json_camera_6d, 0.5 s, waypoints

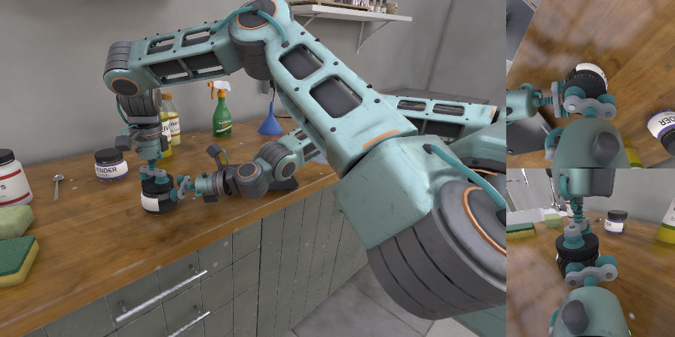R -187 47 681, -96 11 24, 12 -65 75, 0. L -235 25 657, -1 90 44, -91 -19 36, 0. Camera 392, 2 -90 -44
{"right": {"position": [-0.187, 0.047, 0.681], "rotation": [-0.239, -0.751, -0.616, 0.117, -0.652, 0.749], "gripper": 0.000}, "left": {"position": [-0.235, 0.025, 0.657], "rotation": [-0.411, 0.393, -0.822, -0.911, -0.192, 0.364], "gripper": 0.000}}

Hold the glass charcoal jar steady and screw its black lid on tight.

{"right": {"position": [-0.189, 0.048, 0.681], "rotation": [-0.243, -0.750, -0.615, 0.131, -0.654, 0.745], "gripper": 0.000}, "left": {"position": [-0.228, 0.028, 0.664], "rotation": [-0.980, 0.070, -0.185, -0.197, -0.434, 0.879], "gripper": 0.000}}
